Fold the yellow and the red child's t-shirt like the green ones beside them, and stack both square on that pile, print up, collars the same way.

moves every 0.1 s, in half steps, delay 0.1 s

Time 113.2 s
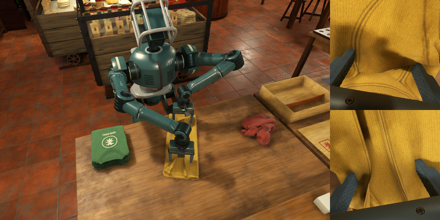C543 R517723397499600500600501497090e451656431 L519723463500600500400500503090e583637486

R519506500500480500500 L473506497500480500500
R519506500500480500500 L473506497500480500500
R519506500501480498500 L474506495500480500500
R518506502501480498500 L474506495502482501500
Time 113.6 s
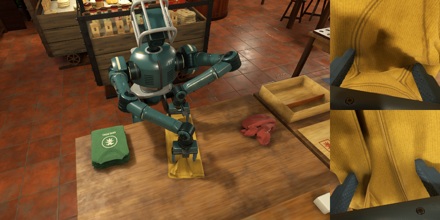C543 R520724397499600500599501511090e456658433 L513723463500600499401500489090e578636483

R518506504501480498500 L474506495502482501500e472492484
R518506502501480498500 L474506495500480500500e470494483
R518506504501482498500 L477506494500482500500
R518506504500484500500 L479506493502484501500
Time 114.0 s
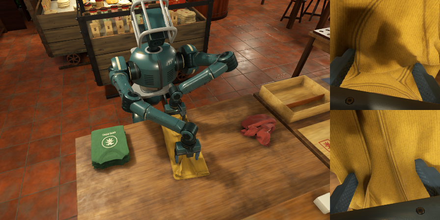C543 R523723397499600500597501523090e459659434 L508723462500600499403500477090e573635480

R515506505500486500500 L481506494502486501500
R509506503501490498500 L487506496500490500500
R506506502501494498500 L492506497
hold
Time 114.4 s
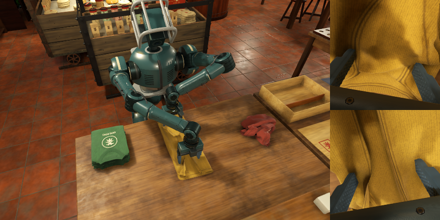C543 R525723398499600499595501531090e461659435 L505723461500600500405500469090e571635478

hold
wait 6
R501506504 L499506504
R499506510 L497506508
R498506512 L496506511
